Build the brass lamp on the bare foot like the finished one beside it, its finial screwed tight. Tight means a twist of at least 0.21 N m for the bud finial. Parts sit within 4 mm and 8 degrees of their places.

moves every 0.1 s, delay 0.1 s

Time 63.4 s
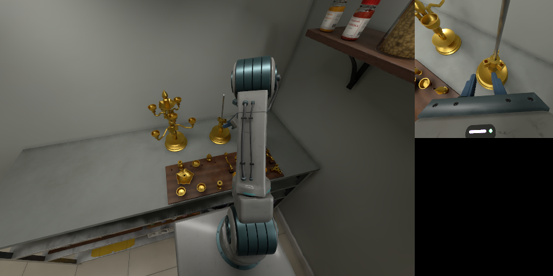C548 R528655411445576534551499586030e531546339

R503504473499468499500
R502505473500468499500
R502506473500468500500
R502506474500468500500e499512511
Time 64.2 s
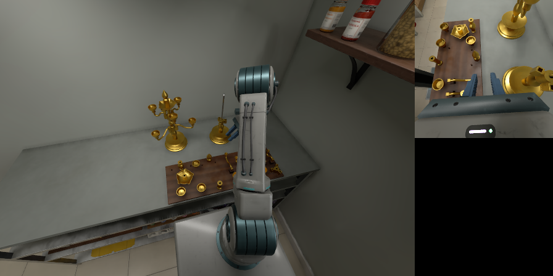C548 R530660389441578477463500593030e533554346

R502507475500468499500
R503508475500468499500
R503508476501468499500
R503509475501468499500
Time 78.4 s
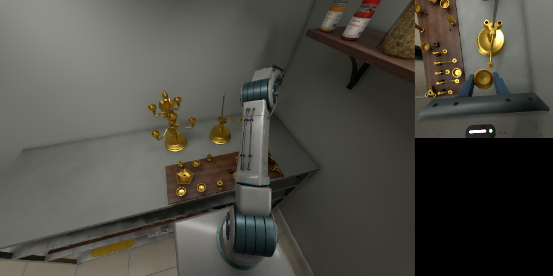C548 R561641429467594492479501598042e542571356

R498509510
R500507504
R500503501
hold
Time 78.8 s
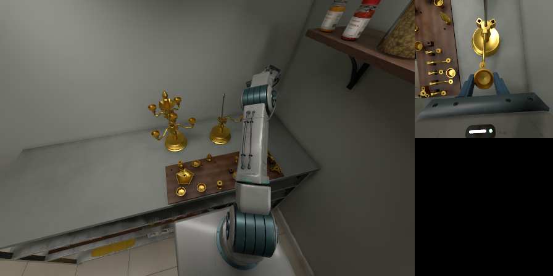C548 R561644431466594492479500598042e543575357

hold
hold
R491501497
R483502494
R480504493
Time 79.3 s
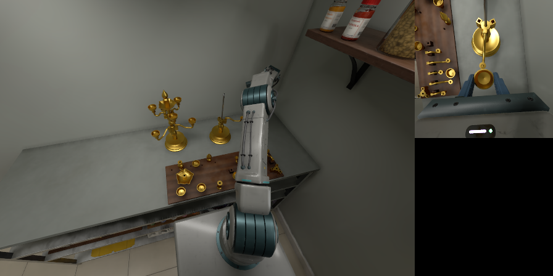C548 R558644431466594493479500598042e540572356

R485505495
R493508497
R498507499
hold
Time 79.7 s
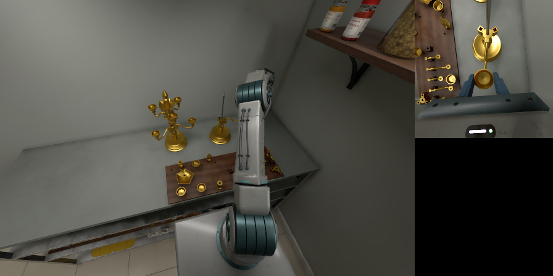C548 R554647429467594492478500598042e537570356

R500501500
R500500500
hold
R500501500
R499503500
R499506500500500500514
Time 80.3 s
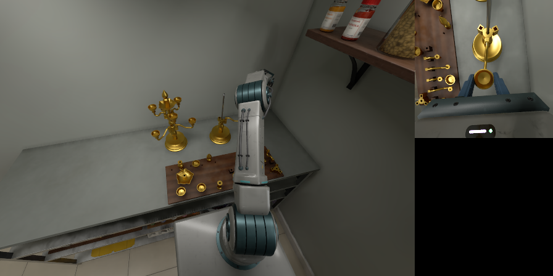C548 R554648429467594492478500598042e537570356

hold
R500502500
hold
hold
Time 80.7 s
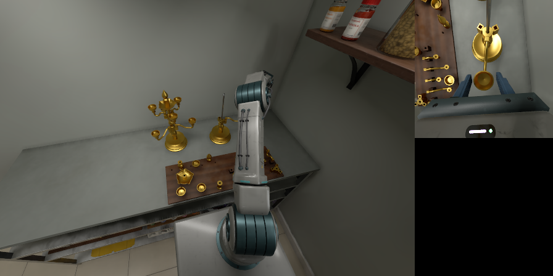C548 R553649429467594492478500598056e537571356

hold
R504490500
R507480498500498500500
R509477483500488502500
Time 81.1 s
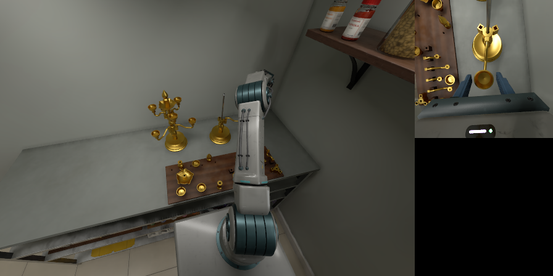C548 R555646429467594492478500597056e538570356

R508483465499477504500
R506494452498470505500e497480489
R503503449497468505500
R500511449496468505500
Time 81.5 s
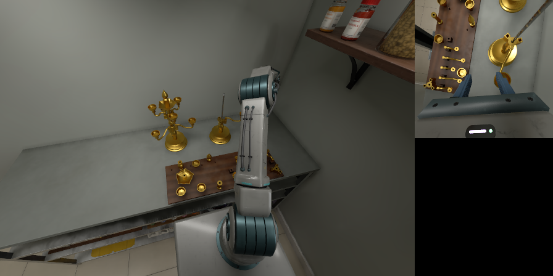C548 R557642415466592480448500586056e538564352

R500514450495467504474
R501518450495467504500
R501521452495467503500
R502525454494468503500
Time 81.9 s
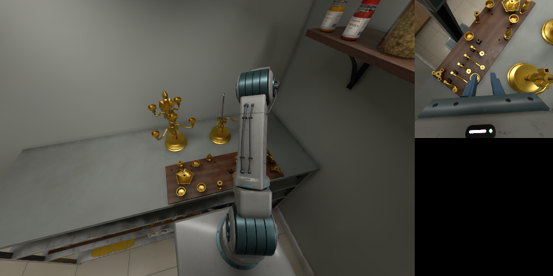C548 R558648394474588460416500554030e535558348

R502527456494468502500
R501530456494467501500
R501532457494468500500
R501538460494470500500
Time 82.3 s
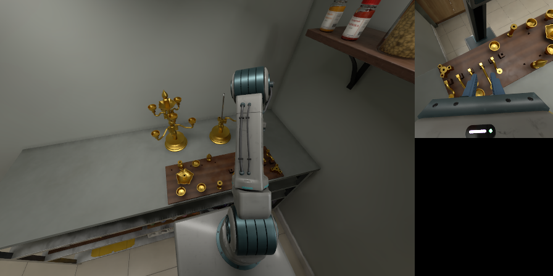C548 R558661374497583445400500505030e529555347

R502542465495473499500
R502539476497481499500
R500530488499490500500
R500519496
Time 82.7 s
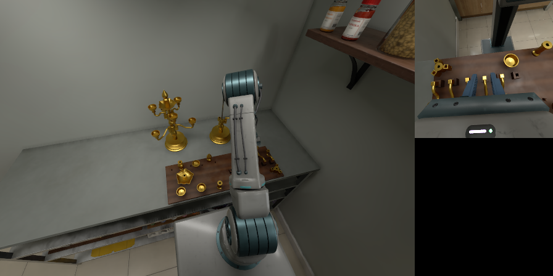C548 R559677363514580442403500477030e525560350

R501511499
R500504500500500499500
hold
hold
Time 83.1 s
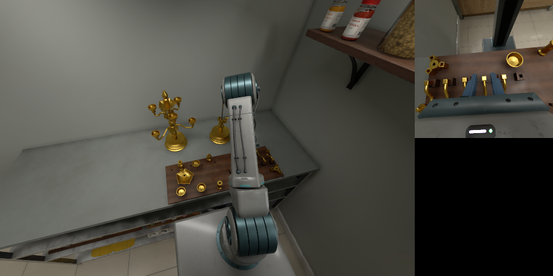C548 R559680363515580442403500476030e524562351

hold
R501506499
R501512498
R501515498
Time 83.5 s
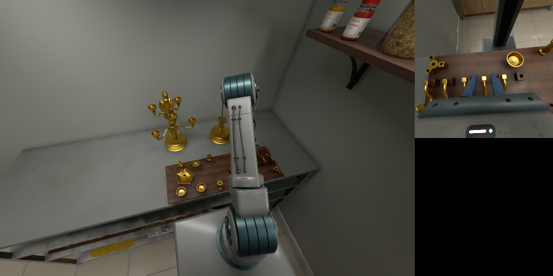C548 R559682363515580442403500476030e525563352

R500512500
R500507500
hold
hold
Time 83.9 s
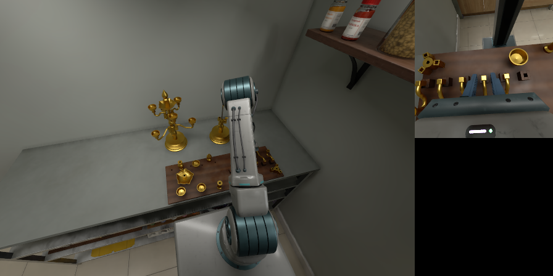C548 R559685363515580442403500476030e525565354

R500500500500500500470
hold
hold
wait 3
R500490500e496494497
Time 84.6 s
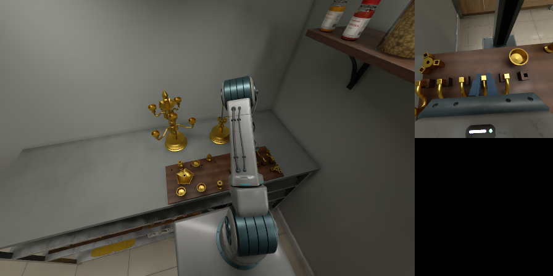C548 R559685363515580442403500476011e525566354

R499480501500499500500
R497468504500495500500
R494463508500489501500
R488463515500480501500
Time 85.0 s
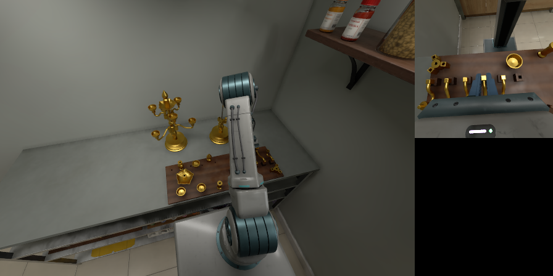C548 R558676364517580443404500471011e523561351

R484468520500472500500
R481474523501468500500
R482479523501468500500
R483483523500468500500
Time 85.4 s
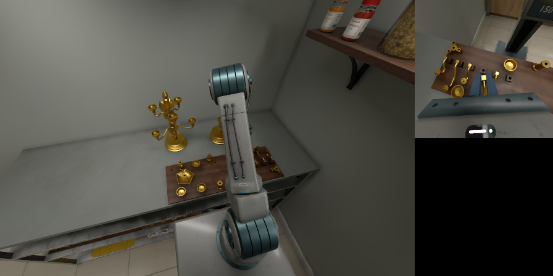C548 R551663373540581456426500433011e513550341

R482485524500468500500
R481486524500468500500
R481487523501468501500
R481488523501468501500
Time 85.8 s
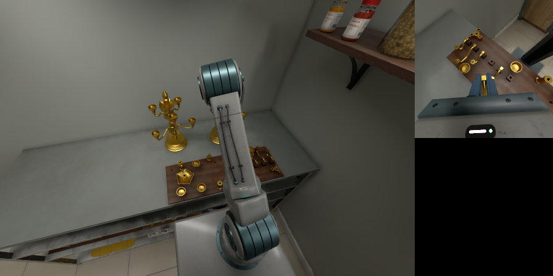C548 R544658382554580475458500409011e508547337

R481488524501468501500
R481489524500468500500
R481489524500468500500
R480489524500468500500
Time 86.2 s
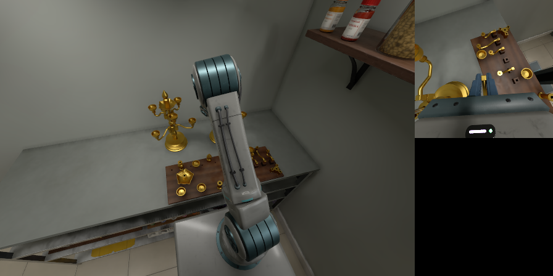C548 R536653392559581501503500400011e505542330

R480489524500468501500
R480489524500467501500
R481489523500467501500
R480489524500468501500
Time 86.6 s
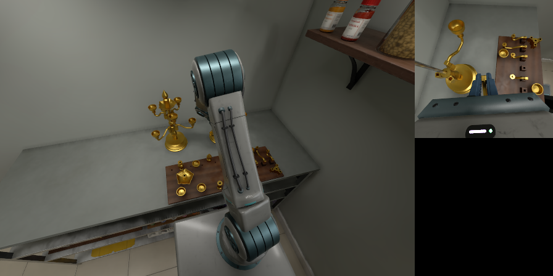C548 R528649401551581527548499412011e506538325

R480490524500468501500
R480491526500468501500
R483493526500470501500
R490500524500478501500
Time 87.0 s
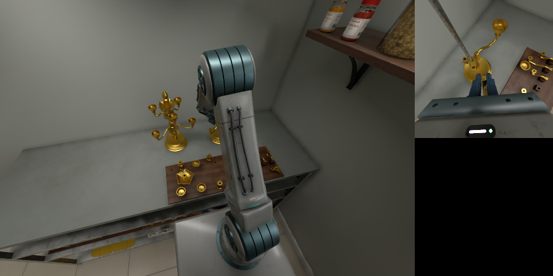C548 R519644413531582548584500446011e511535322

R497508520500487501500
R501510512
R500507505
R500503500501500500500
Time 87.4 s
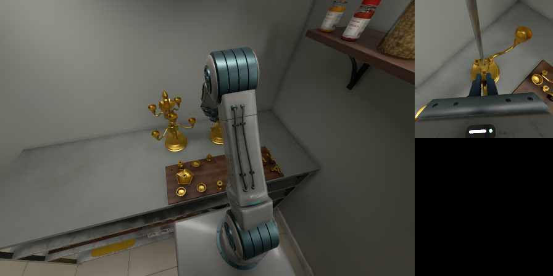C548 R518648418525582551590500456011e512537326

hold
hold
hold
R504500506
R507501512499501500500
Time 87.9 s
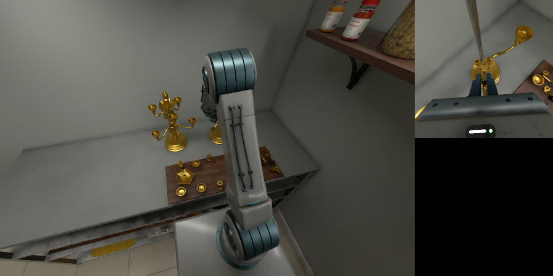C548 R518648418525582552590500456011e512538326

R508504513
R505506509
R502506504501500500500
R500506501
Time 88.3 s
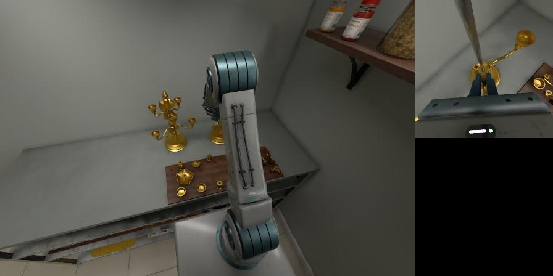C548 R521649423525582551590500456011e514540330

R500504500
hold
hold
R500504500
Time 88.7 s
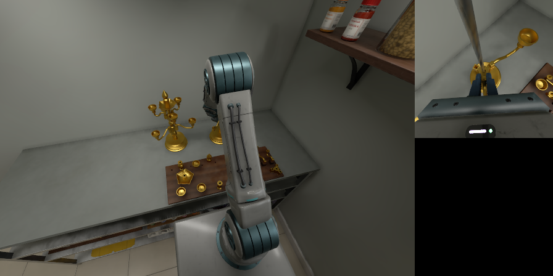C548 R521651423525582552590500456011e512541331

R500509500
R500511500
R500510500
R501506499
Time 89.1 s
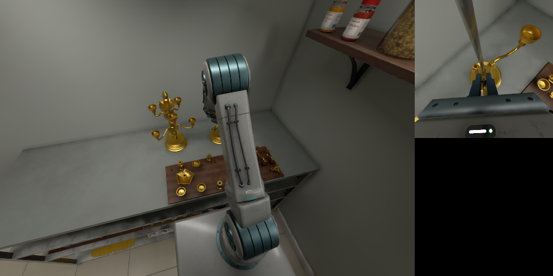C548 R521655423525582552590500456011e510543332

hold
hold
hold
R501502500499500500514
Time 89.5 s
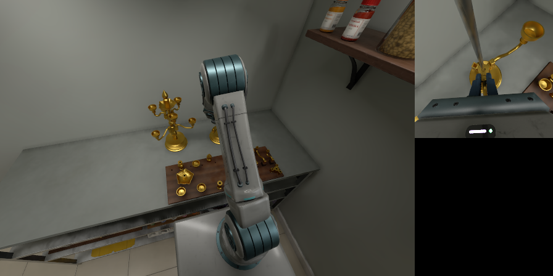C548 R521655423525582552590501456011e509543333

hold
hold
hold
hold
hold
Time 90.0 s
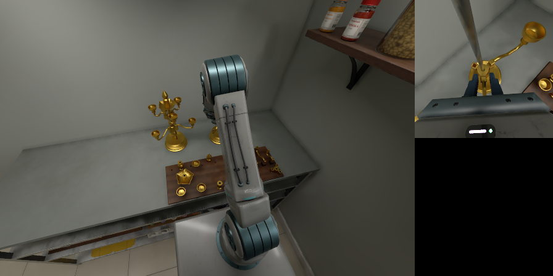C548 R521656423525582551590500456025e510543333

R497491495
R494483488500502500500
R490477480500512500500
R488479474499522500500
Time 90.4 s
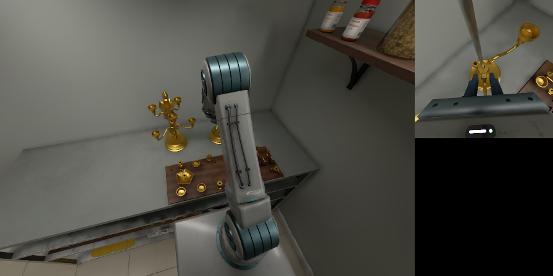C548 R519651420526582551588500453025e510541330

R486483475498529501500
R488488476498531501500
R490493478498532502500
R490495479498532502500e485507502
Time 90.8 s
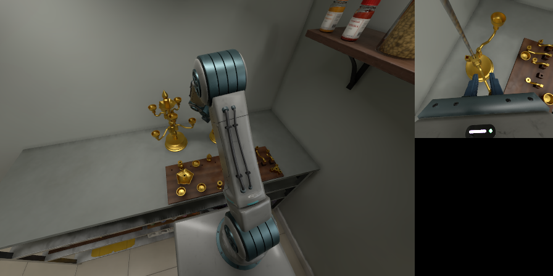C548 R514645409544584533559501419025e505538325

R490496481498532502500
R491496481499531501500
R491498482499531502500
R491499482499531502500
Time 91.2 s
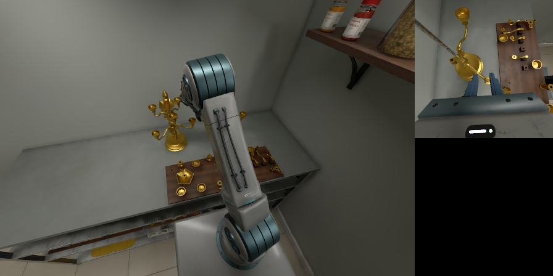C548 R510643401551585510518501402025e501541327

R490501482499532502500
R490502483500532502500
R490503484500531502500
R491504484500531502537
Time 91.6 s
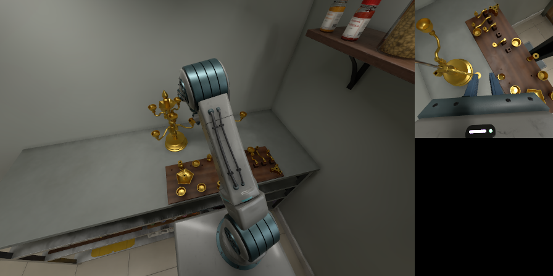C548 R506644394547587487473500404025e499545330

R491506484501531502500
R490507485501532502500
R490508485501531502500
R490508486501531501500
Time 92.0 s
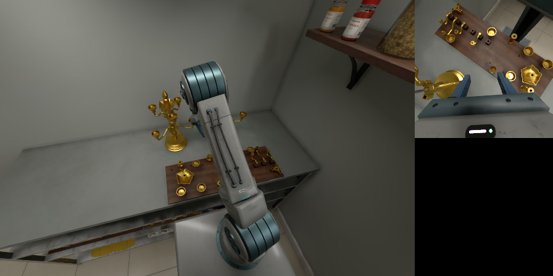C548 R502646388535589469434500425062e499547333

R490509486501531501500
R490510486501532501500
R490511487502532501500
R490512487502531501500
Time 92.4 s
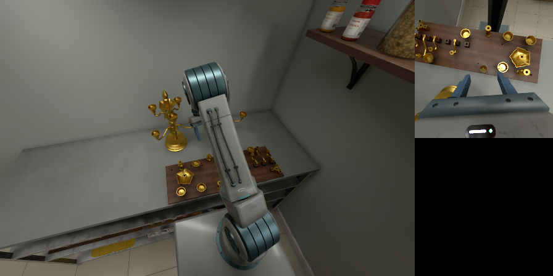C548 R498651382517590459408501462062e499548334

R490512487502531501500
R491513488502531501500
R490513489502531500500
R490514488502531500500
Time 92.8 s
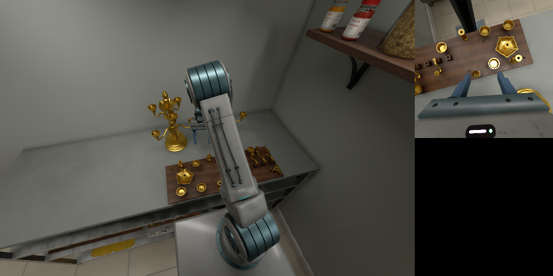C548 R494655377500591458400500500062e501547334

R490515488502531500500
R491515489502531499500e498495493
R490516489502531499500e496495493
R489517489502531499500
